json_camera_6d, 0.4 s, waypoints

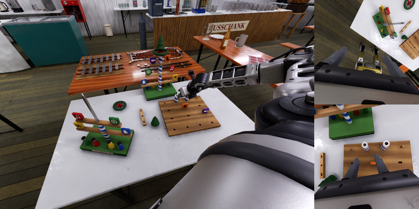R 158 -56 717, -20 23 95, 93 -27 26, 45. L -306 -17 151, 0 71 71, 79 -43 43, 110. Base. Head -38 45. Camera 597, 0 -71 -71
{"right": {"position": [0.158, -0.056, 0.717], "rotation": [-0.313, -0.937, 0.156, 0.928, -0.267, 0.259], "gripper": 0.045}, "left": {"position": [-0.306, -0.017, 0.151], "rotation": [-0.613, -0.560, 0.557, 0.790, -0.434, 0.433], "gripper": 0.110}, "base": [0.000, 0.000, 0.000], "head": [-0.658, 0.787]}

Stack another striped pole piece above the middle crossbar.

{"right": {"position": [0.212, -0.070, 0.775], "rotation": [-0.078, -0.982, 0.170, 0.995, -0.067, 0.071], "gripper": 0.045}, "left": {"position": [-0.306, -0.017, 0.151], "rotation": [-0.613, -0.560, 0.558, 0.790, -0.434, 0.433], "gripper": 0.110}, "base": [0.000, 0.000, 0.000], "head": [-0.659, 0.787]}
